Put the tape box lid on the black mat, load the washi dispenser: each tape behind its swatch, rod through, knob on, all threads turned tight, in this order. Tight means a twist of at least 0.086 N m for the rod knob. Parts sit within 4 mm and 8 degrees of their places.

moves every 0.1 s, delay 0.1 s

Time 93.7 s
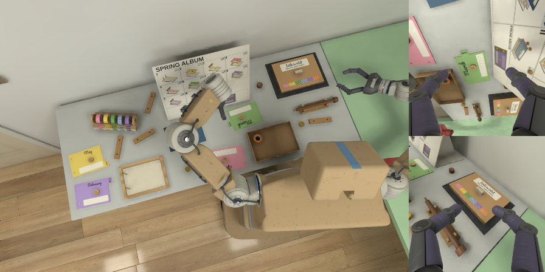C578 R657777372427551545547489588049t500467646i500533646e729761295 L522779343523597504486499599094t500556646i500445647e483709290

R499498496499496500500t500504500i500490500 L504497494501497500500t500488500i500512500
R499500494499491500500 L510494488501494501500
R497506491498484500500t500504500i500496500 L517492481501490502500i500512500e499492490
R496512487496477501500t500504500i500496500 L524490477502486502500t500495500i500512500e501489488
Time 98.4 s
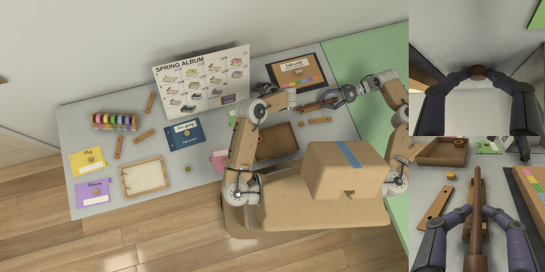C578 R648811358414545477474500597013t500486647i500515647e704755319 L573815384484579560403499475022t500521645i500483645e544733319

R498495498t500517492i500479489 L499494498t500484494i500523490
R498491497t500526487i500467480 L499489498i500523490
R499485497t500527485i500466478 L499484498t500483494i500524489
R499483497t500520488i500471481 L499481498
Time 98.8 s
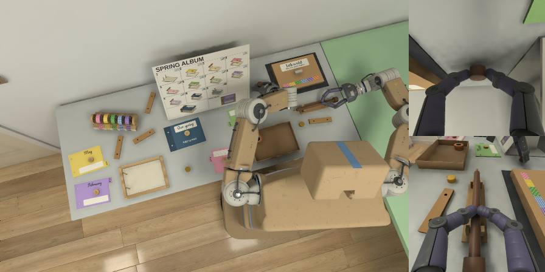C578 R648809358414545477474500597000t500495643i500505642e704754319 L573813383484579560403499475021t500521645i500483645e544732319

R499479498t500519489i500472482 L500482498
R499479497t500497503i500504504 L499487498
R498485497i500503504 L499492498
R498493497t500499503
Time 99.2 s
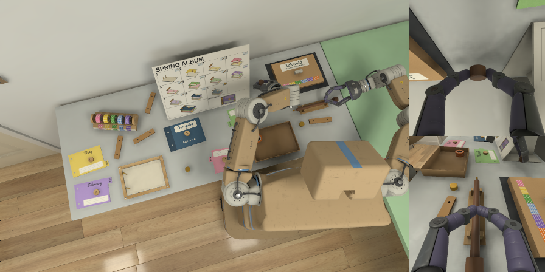C578 R649801358414546477475500597000t500493644i500506644e706750318 L574806383484579560403499475021t500521645i500483645e543728318

Rt500502501i500498501 L499499499
Rt500504501i500497501 Lt500482493i500525488
Rt500503499i500496499
Rt500505497i500492496 Li500526488
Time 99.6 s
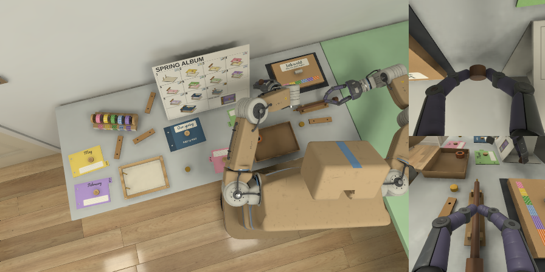C578 R648800358414545477474500597000t500493647i500508647e706749318 L574806383484579560403499475021t500521645i500483645e543727318

R499500497t500499498i500499497 Lt500481492i500527487
R499502497t500489500i500509500
R498504498t500485501i500515501e499502500
R498505498
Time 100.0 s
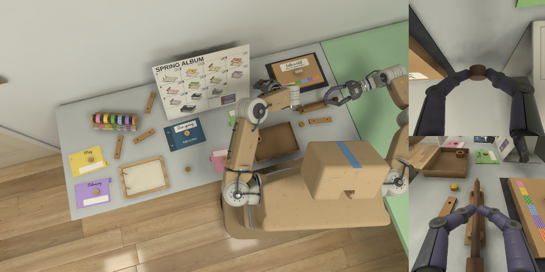C578 R648801358414545477474500597006t500488646i500510646e706750318 L574806383484579560403499475021t500521645i500483645e543727318

R499505497t500493500
R499506498
R499506498
R498507498
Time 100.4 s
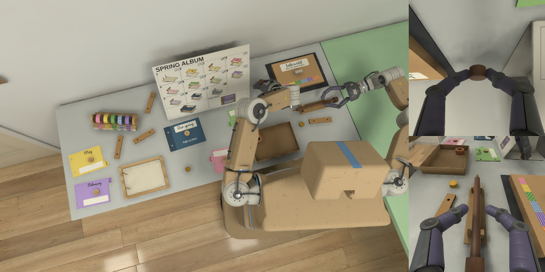C578 R649805358414545477474500597027t500478646i500521647e706751318 L574806383484579560403499475021t500521645i500483645e543727318

R498508497
R499509497
R499509498
R499508498t500505500i500494500
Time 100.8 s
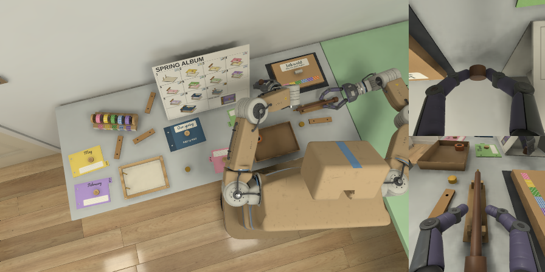C578 R649809358414545477474500597027t500478646i500521647e705753318 L574806383484579560403499475021t500521645i500483645e543727318

R499506498
R499503498t500505500i500494500
R498501498t500505500i500494500
Rt500505500i500494500
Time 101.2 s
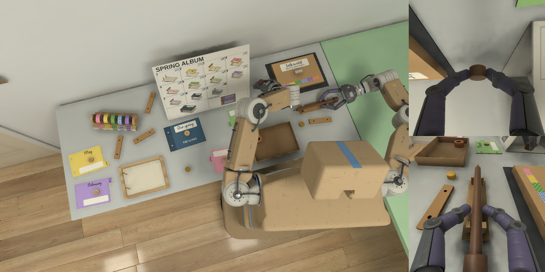C578 R649812358414545477474500597016t500483646i500516647e704755318 L574806383484579560403499475021t500521645i500483645e543727318

Rt500505500i500494500
Rt500507497i500488495
Rt500517491i500474485
Rt500526485i500462475
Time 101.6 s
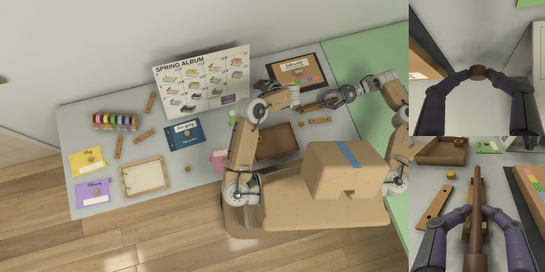C578 R648812358414545477474500597011t500486646i500513647e704755318 L574806383484579560403499475021t500521645i500483645e543727318

Rt500526485i500463475
Rt500527485i500463476
hold
Rt500526486
R499497497 L499496497
R499494497 L499491491
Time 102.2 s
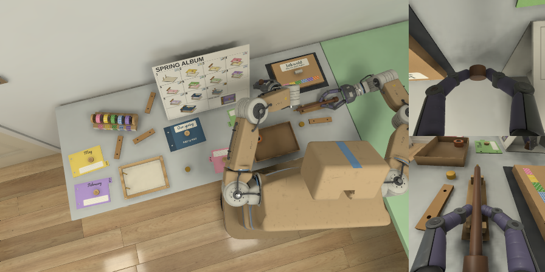C578 R648812358414545477474500597009t500487645i500512646e704755318 L574806383484579560403499475021t500521645i500483645e543727318

R499490498 L500485482
R498485498 L501476473e497480493
R498481497 L502469466e500467486
R499480497 L501467463e505458478
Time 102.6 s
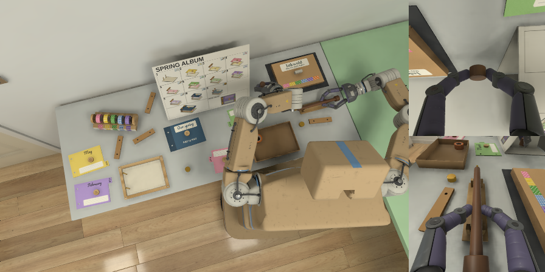C578 R648809358414545477474500597009t500487645i500512646e705753318 L574800376484579560403500475021t500521645i500483645e541721316

R499479498 L501467462e506457473
R498475498 L501467462e506461471
R498472498 L501469464e503468473
R498475498 L500476472e502478480
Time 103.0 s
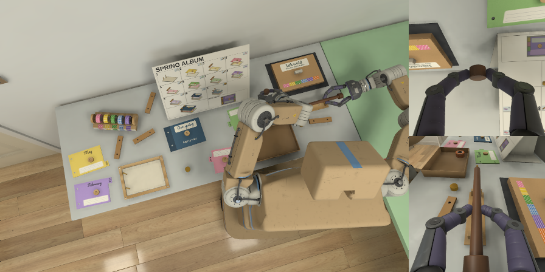C578 R649800358414545477474500597009t500487645i500512646e707748317 L575786361485578560403500475021t500521645i500483645e542703305

R498482499 L500485482e502486486
R498490499 L500492492e502494492
Le502500498
L499499499
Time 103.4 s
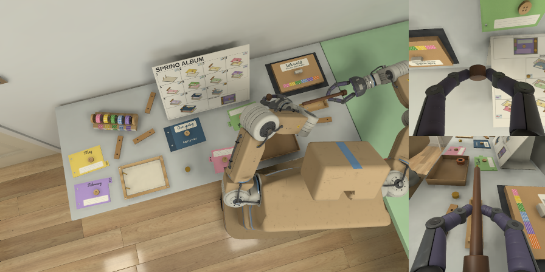C578 R648792358414546477474500597009t500487645i500512646e707744317 L575779352484579560403500475021t500521645i500483645e542695298

L499499498
B500501500
B499505500
B498511499
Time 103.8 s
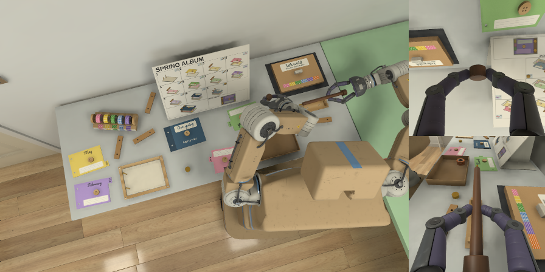C578 R648792358414545477474500597009t500487645i500512646e707744317 L575779352484579560403499475021t500521645i500483645e542695297

B497518499
B496525499
B495532499
B494538499
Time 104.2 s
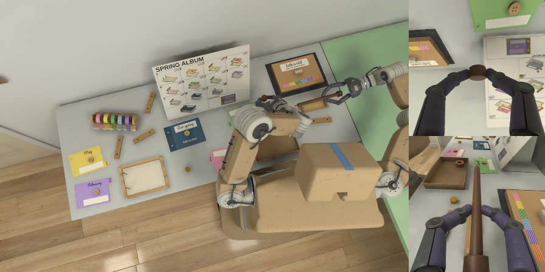C578 R641792357414545477475500597009t500487645i500512646e700744315 L568779351484579560403499475021t500521645i500483645e534695296

B493543498
B492548498
B491555498
B490558497
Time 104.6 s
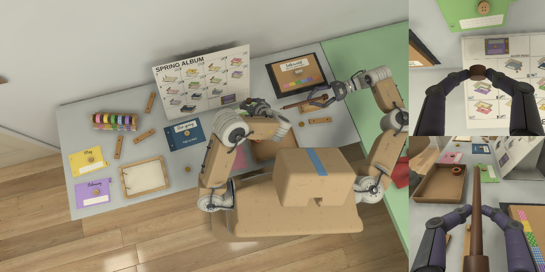C578 R623792353414545478475500597009t500487645i500512646e681744311 L550779347485579560403499476021t500521645i500483645e516695292

B489562497
B489565498
B489567498
B489570497
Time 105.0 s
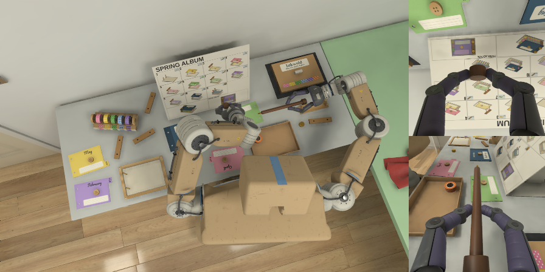C578 R597792347414545479476500597009t500487645i500512646e655744305 L523779342485579560403500476021t500521645i500483645e490695288

B489570497
B488571497
B488569497
B489568497
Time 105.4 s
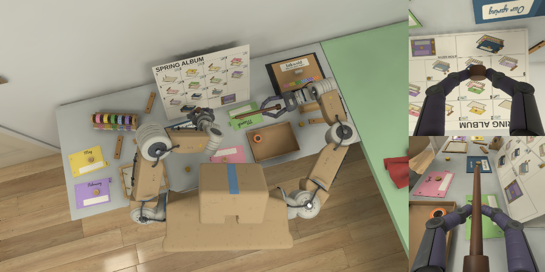C578 R567792341413545479477500597009t500487645i500512646e625744298 L493779337486579560403500477021t500521645i500483645e459695282

B489568497
B489565497
B490561498
B490558498
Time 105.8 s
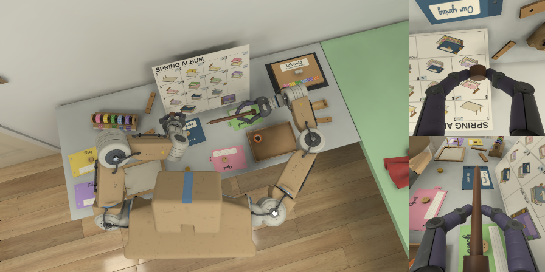C578 R538792335413546480478500597009t500487645i500512646e596744292 L465779331486579560402500478021t500521645i500483645e431695278

B491554498
B492548498
B493543498
B494537498
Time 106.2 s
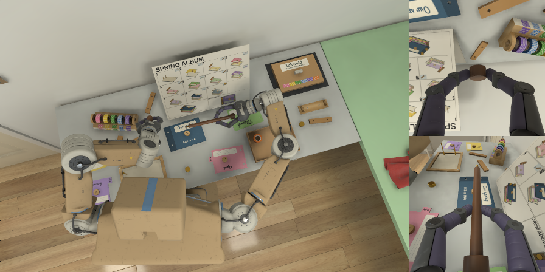C578 R515792331413546481478500598009t500487645i500512646e573744287 L442779327487579560402500479021t500521645i500483645e408695274

B495530499
B496524499
B497517499
B498510499
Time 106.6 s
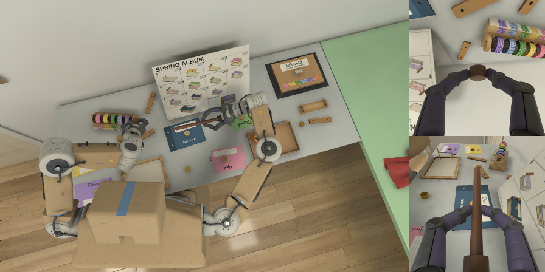C578 R502792328413546481479500598009t500487645i500512646e559744284 L428779325487579560402500479021t500521645i500483645e394695272

hold
hold
R497500498501500500500 L496495503500499498500
R493500498502501501500 L489491508500498495500
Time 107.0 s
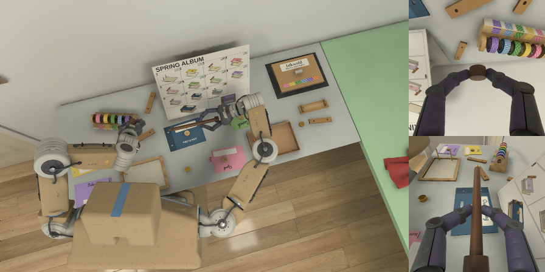C578 R500792328413545481479500598009t500487645i500512646e557744284 L426779325487579560402500480021t500521645i500483645e391695272

R489501498504502501500 L481486515499497491500
R485504498505503501500 L477483520498496488500
R480507499508504502500 L473482522498495485500
R475509500511505503500 L469484522497494483500
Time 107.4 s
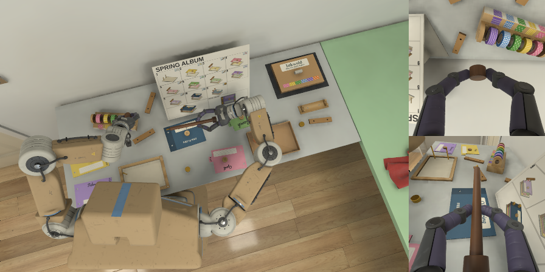C578 R496794328412545486481495598009t500487645i500512646e560750281 L420774332494581558404511475021t500521645i500483645e378695273

R466512501515508504500e516534481 L466490519496492480500
R457516502519510504500e511537481 L462495517495491477500
R453516502521511504500 L458501515492489475500
R454515503520511503500 L455508512489488473500
